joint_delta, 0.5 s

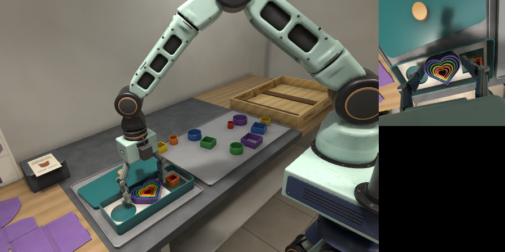R joints -30 45 14 95 -15 43 53, 435 340 37, -1 -1 -100, -3 -100 1, 110. Torso joints 400. Base. Camera -110 632 535, 67 -60 -44, -68 -73 -6

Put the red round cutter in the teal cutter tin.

R518444509508518546487460
